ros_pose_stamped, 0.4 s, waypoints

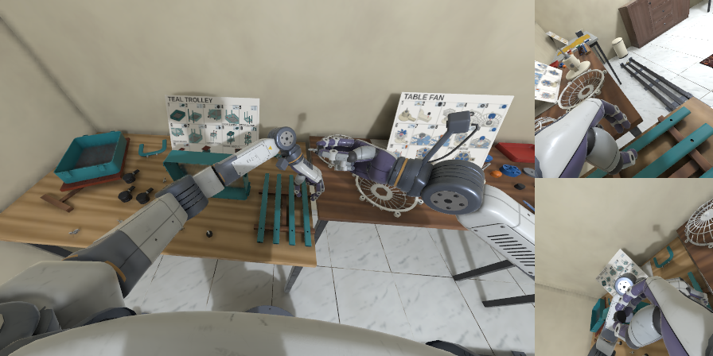R 439 -92 362, 0 100 0, 94 0 -34, 14, tips 15 31 124, 24 60 125, 6 60 125, -10 43 56, -22 42 51. L 504 -101 103, -21 1 -98, 13 99 -2, 34, tips 15 -22 124, 23 -71 126, 6 -71 125, -10 -40 67, -22 -39 60. Base. Head 5 49. Camera 127 6 619, 65 5 -76, 8 -100 0
right_pose: {position: {x: 0.4394, y: -0.0921, z: 0.3615}, orientation: {x: -0.579, y: -0.407, z: -0.405, w: 0.579}}
right_gripper: {position: 0.0140}
right_thumb: {thumb_x: 0.0153, thumb_y: 0.0312, thumb_z: 0.1237}
right_index: {index_x: 0.0242, index_y: 0.0602, index_z: 0.1252}
right_middle: {middle_x: 0.0057, middle_y: 0.0602, middle_z: 0.1250}
right_ring: {ring_x: -0.0099, ring_y: 0.0433, ring_z: 0.0555}
right_little: {little_x: -0.0220, little_y: 0.0422, little_z: 0.0508}
left_pose: {position: {x: 0.5035, y: -0.1007, z: 0.1031}, orientation: {x: -0.067, y: -0.992, z: 0.004, w: 0.106}}
left_gripper: {position: 0.0337}
left_thumb: {thumb_x: 0.0149, thumb_y: -0.0224, thumb_z: 0.1244}
left_index: {index_x: 0.0234, index_y: -0.0712, index_z: 0.1256}
left_middle: {middle_x: 0.0062, middle_y: -0.0711, middle_z: 0.1252}
left_ring: {ring_x: -0.0099, ring_y: -0.0401, ring_z: 0.0665}
left_little: {little_x: -0.0215, little_y: -0.0394, little_z: 0.0600}
base: {forward: 0.0000, left: 0.0000, turn_left: 0.000}
head: {pan: 0.082, tilt: 0.859}

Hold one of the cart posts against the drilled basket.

right_pose: {position: {x: 0.4394, y: -0.0920, z: 0.3616}, orientation: {x: -0.578, y: -0.407, z: -0.405, w: 0.579}}
right_gripper: {position: 0.0006}
right_thumb: {thumb_x: 0.0160, thumb_y: 0.0411, thumb_z: 0.1207}
right_index: {index_x: 0.0231, index_y: 0.0548, index_z: 0.1237}
right_middle: {middle_x: 0.0060, middle_y: 0.0563, middle_z: 0.1232}
right_ring: {ring_x: -0.0100, ring_y: 0.0436, ring_z: 0.0553}
right_little: {little_x: -0.0216, little_y: 0.0422, little_z: 0.0508}
left_pose: {position: {x: 0.5075, y: -0.1114, z: 0.0699}, orientation: {x: 0.002, y: -0.985, z: 0.003, w: 0.174}}
left_gripper: {position: 0.0335}
left_thumb: {thumb_x: 0.0148, thumb_y: -0.0227, thumb_z: 0.1241}
left_index: {index_x: 0.0234, index_y: -0.0703, index_z: 0.1251}
left_middle: {middle_x: 0.0062, middle_y: -0.0712, middle_z: 0.1252}
left_ring: {ring_x: -0.0102, ring_y: -0.0401, ring_z: 0.0662}
left_little: {little_x: -0.0217, little_y: -0.0394, little_z: 0.0593}
head: {pan: 0.083, tilt: 0.859}
